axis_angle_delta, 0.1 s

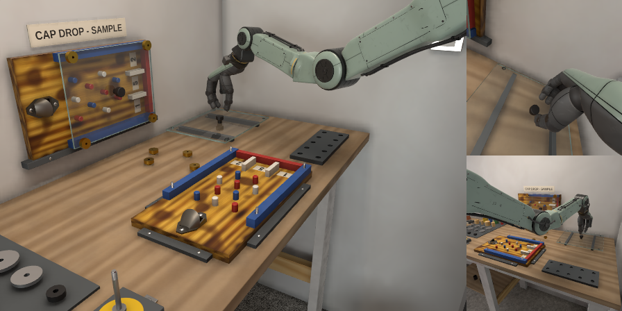R 824 290 88, -2 0 -100, 90 43 -2, 36, tips 19 28 148, 31 84 150, 8 84 150, -14 48 80. Base. Camera -454 684 455, 87 -30 -39, -33 -95 0

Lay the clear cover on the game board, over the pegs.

position: 0.4 0.0 -0.4; rotation: 0.37 -0.81 -0.45 0.9; thumb: 0.0 0.0 0.0; index: 0.0 -0.1 0.0; middle: 0.0 0.0 -0.1; ring: 0.0 0.0 0.0
base: 0.0 0.0 0.0
